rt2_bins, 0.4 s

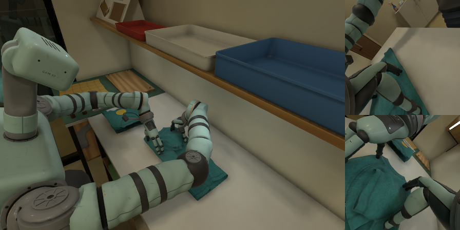R 629 35 19, 0 0 -100, 0 100 0, 81, tips 13 -10 103, 18 89 104, 4 90 105. L 502 43 14, 5 -2 -100, -1 100 -2, 81, tips 13 11 103, 18 -89 104, 4 -90 105. Base. Camera 213 -515 609, 47 67 -57, 82 -58 -1

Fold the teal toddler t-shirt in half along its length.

0 126 128 127 128 126 132 2 128 128 128 128 128 128 128 128 128 128 128 128 128 128 128 1 127 127 128 128 128 128 128 128 128 128 128 128
